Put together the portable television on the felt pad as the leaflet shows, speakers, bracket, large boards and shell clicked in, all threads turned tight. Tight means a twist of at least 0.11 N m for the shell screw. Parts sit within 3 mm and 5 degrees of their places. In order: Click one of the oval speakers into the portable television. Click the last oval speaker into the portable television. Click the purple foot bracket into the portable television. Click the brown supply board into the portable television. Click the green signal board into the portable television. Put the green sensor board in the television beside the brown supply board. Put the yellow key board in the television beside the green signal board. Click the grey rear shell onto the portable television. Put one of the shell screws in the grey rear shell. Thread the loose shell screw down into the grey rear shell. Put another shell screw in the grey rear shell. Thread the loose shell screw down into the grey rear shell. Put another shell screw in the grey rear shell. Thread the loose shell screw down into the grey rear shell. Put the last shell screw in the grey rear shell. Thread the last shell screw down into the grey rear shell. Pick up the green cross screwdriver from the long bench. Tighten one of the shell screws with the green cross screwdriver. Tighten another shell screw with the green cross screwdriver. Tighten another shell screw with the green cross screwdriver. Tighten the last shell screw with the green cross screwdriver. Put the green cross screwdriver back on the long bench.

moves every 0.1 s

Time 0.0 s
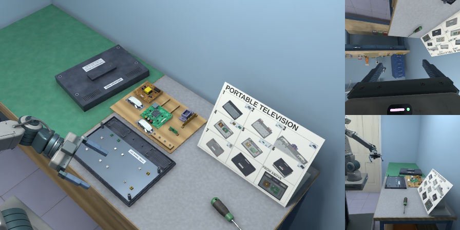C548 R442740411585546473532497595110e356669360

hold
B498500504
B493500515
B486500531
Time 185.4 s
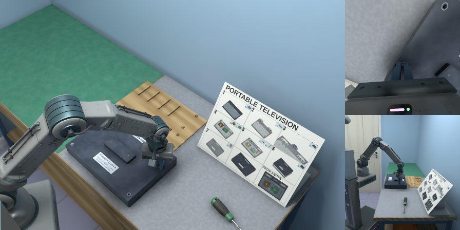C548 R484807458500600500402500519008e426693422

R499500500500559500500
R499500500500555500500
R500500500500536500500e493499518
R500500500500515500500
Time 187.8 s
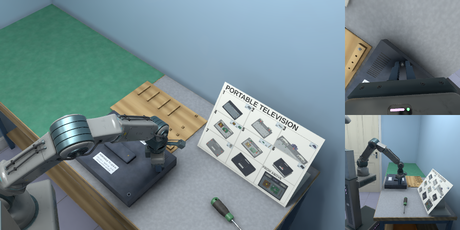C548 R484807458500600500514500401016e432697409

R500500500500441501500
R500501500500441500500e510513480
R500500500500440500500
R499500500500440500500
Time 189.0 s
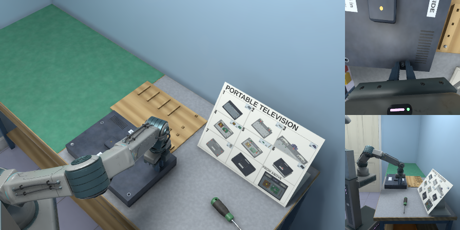C548 R484807458500600500545500589016e442714388

R500500500500444500500
R500501500500464501500
R500500500500485500500
R500500500500498500500
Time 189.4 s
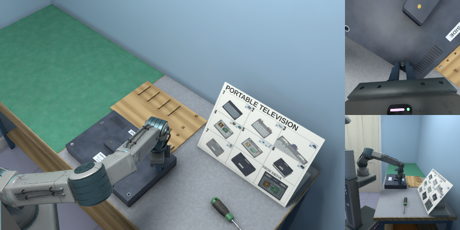C548 R484807458500600500503500600016e444718385

hold
R500500500500501500484
R500500500500500500500
hold
hold
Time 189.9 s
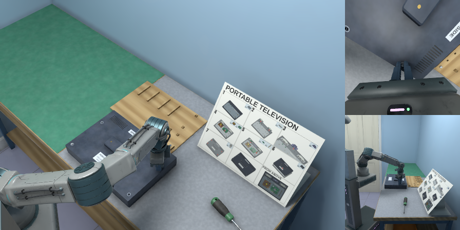C548 R484807458500600500504500600008e444718386

R500500500500504500500
R500500500500524500500e498495503
R500500500500545500500
R500500500500557500500e494485511
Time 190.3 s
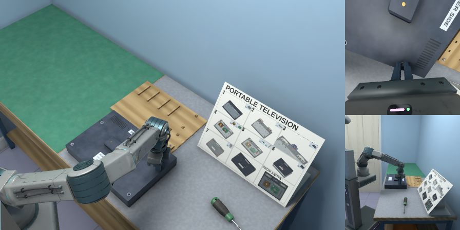C548 R484807458500600500525500597008e443716387

R500500500500559499500
R500500500500560499500e493484513
R499500500499560500500
R499500500500560500500
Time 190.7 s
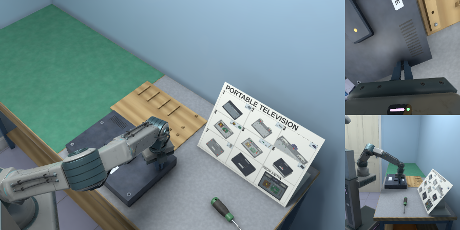C548 R484807458500600500593500537008e440709392

R499500499500559500500e493485515
R499500499500559500500
R499500499499560500500e493488516
R499500499499560500500
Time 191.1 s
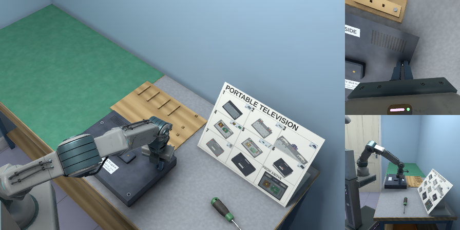C548 R484808458500600500589500455008e437703399

R499501500500560500500
R499501500499560500500e491488520
R499501500499560500500
R499501500500560500500
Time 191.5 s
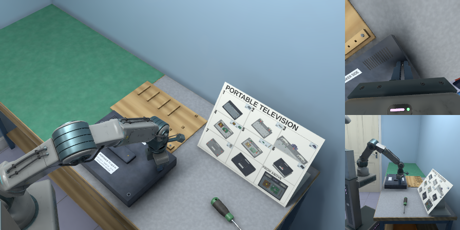C548 R484808458500600500525500403008e433698406

R499501500499560500500e492491519
R499501500499560500500
R499501500500560500500
R499501500500560500500e492494519
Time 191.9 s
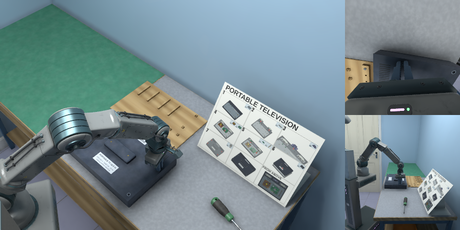C548 R484808458500600500444500417008e430695414

R499501501499560500500
R499501501499560500500e492496518
R500501501500560500500
R500501501500560500500
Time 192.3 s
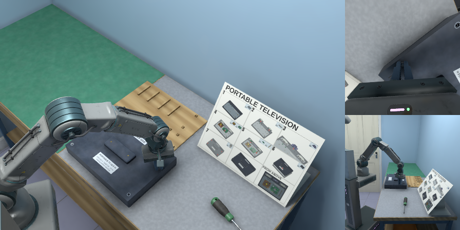C548 R484808458500600500401500487008e427693421

R500501501499559500500e492498520
R500501501500559500500
R500501501500556500500
R500501501499537500500
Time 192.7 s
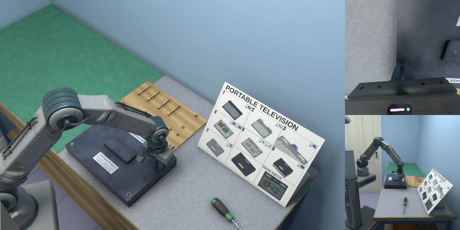C548 R484808458500600500423500564008e423692429

R500501501500515500500
hold
hold
R500501501500499500510
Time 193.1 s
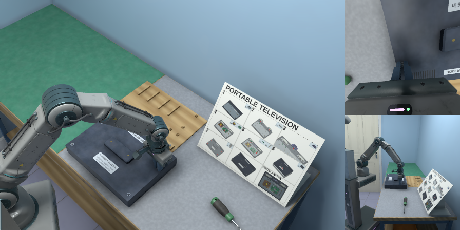C548 R484808458500600500432500574008e422692431

hold
R500500500
R500498500
R500495500
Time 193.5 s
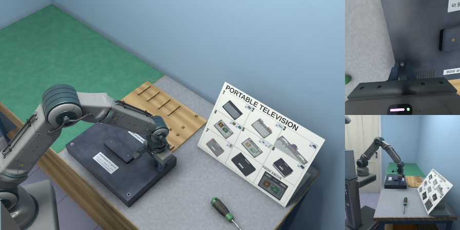C548 R484807458500600500432500573018e422692431

R500489500
R501484501500498500500
R503484505500489500500
R505487510500477500500
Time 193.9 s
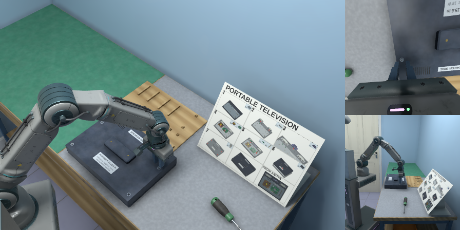C548 R485801460500600500425500566018e420690430

R508492517500462500500
R510495524500449500500
R511498527500442500500e517514497
R513498528500440500500e519516496
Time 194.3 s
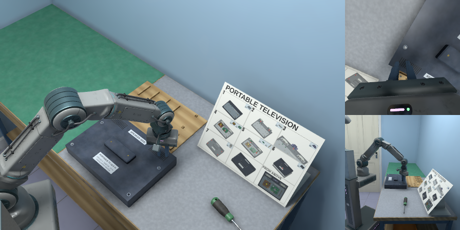C548 R489799469500600500400500500018e424693429

R513499527500440500500e520519498
R512501528500440500500e519521501
R512507529500440500500e521524502
R513512528500440500500e522528504
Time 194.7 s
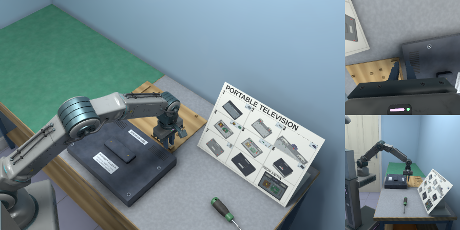C548 R494801481500600500434500425018e432701429

R512518527500441500500e522531506
R511520525500445500500
R508516519500458500500
R506511512500472500500
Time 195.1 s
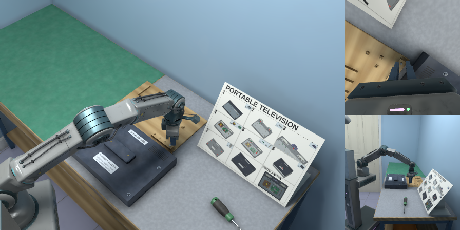C548 R498808490500600499497499400018e440714432

R503505506500486500500
R501502502
hold
R499500500
hold
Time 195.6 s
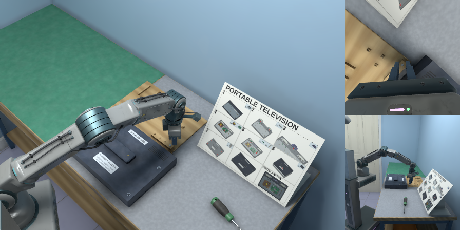C548 R498809491500600499505499400018e441716433

hold
hold
R496503500
R492507500501500500500
R490512500
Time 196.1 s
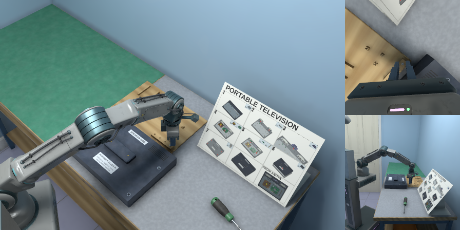C548 R496811491500600500505500400018e441715433

R491515500
R495514500
R498510500
R500505499
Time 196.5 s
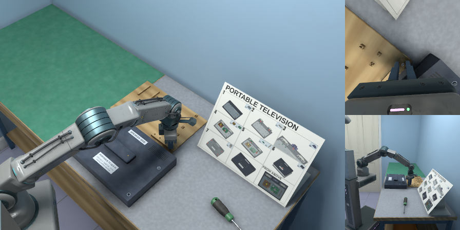C548 R495816491500600500505500400018e441716433

hold
hold
R500501500500500500482
hold
hold
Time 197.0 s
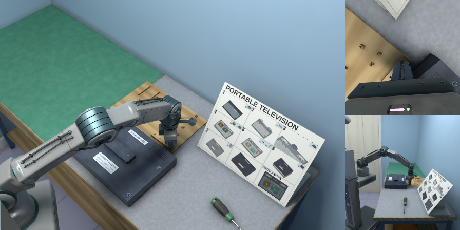C548 R495816491500600500505500400008e441716433

hold
hold
Re494496510
Re489493518
Re487492522
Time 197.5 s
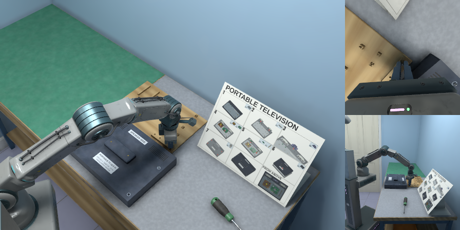C548 R495816491500600500505500400008e439714437

Re487494521
Re487495522
R500501500e487497522
Re487498522
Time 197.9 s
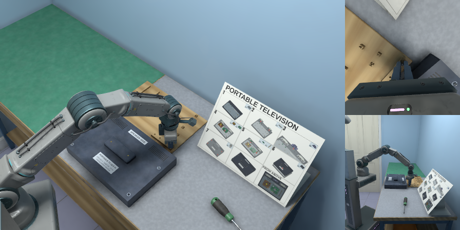C548 R495816491500600500505500400008e434712445

R500500500e489499518
R500497500e493498510
R500493500
R500486500
